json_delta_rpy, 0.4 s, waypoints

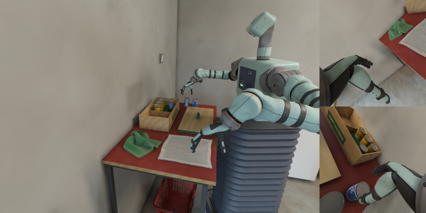R 319 -542 117, 0 0 -100, 100 6 0, 69, tips 13 -2 105, 18 80 106, 3 80 106. L 406 471 213, 0 0 -100, -98 20 0, 81, tips 13 10 103, 18 -89 104, 3 -90 105. Base. Camera 577 1002 564, -1 -94 -34, -100 1 0

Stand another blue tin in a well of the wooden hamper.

{"right": {"position": {"x": -3.0, "y": -5.7, "z": -49.5}, "rotation": {"roll": -0.1, "pitch": 0.1, "yaw": -0.1}, "thumb": {"thumb_x": 0.1, "thumb_y": 0.1, "thumb_z": 0.0}, "index": {"index_x": 0.0, "index_y": 0.2, "index_z": 0.0}, "middle": {"middle_x": 0.1, "middle_y": 0.2, "middle_z": 0.0}}, "left": {"position": {"x": 0.2, "y": 0.2, "z": -0.2}}}
